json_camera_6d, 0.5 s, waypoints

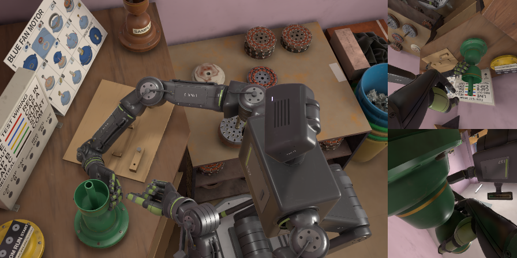R -280 208 1302, -21 46 -86, 97 20 -13, 88, tips 15 -8 124, 21 94 125, 4 96 126, -13 96 122, -28 90 109. L -154 171 1157, -95 -24 17, -18 0 -98, 3, tips 15 -34 124, 16 -60 126, 6 -44 74, -10 -40 66, -21 -39 60. Base. Camera 1433, 3 -51 -86
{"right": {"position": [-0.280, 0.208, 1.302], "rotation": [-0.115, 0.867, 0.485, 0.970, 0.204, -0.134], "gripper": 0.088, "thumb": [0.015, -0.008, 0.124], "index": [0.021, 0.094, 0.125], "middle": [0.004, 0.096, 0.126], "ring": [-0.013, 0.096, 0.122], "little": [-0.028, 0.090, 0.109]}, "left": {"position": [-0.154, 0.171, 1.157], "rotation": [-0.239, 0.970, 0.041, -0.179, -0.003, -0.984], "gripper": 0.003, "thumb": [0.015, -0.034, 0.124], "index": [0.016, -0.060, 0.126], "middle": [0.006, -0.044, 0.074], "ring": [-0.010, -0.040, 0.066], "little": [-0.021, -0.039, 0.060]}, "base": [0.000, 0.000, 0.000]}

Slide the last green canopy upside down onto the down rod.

{"right": {"position": [-0.280, 0.208, 1.302], "rotation": [-0.114, 0.867, 0.486, 0.970, 0.203, -0.136], "gripper": 0.096, "thumb": [0.015, -0.022, 0.117], "index": [0.021, 0.113, 0.120], "middle": [0.004, 0.113, 0.122], "ring": [-0.013, 0.113, 0.119], "little": [-0.029, 0.110, 0.099]}, "left": {"position": [-0.155, 0.171, 1.157], "rotation": [-0.239, 0.970, 0.040, -0.179, -0.003, -0.984], "gripper": 0.003, "thumb": [0.015, -0.034, 0.124], "index": [0.015, -0.060, 0.126], "middle": [0.006, -0.044, 0.074], "ring": [-0.010, -0.040, 0.066], "little": [-0.021, -0.039, 0.059]}, "base": [0.000, 0.000, 0.000]}
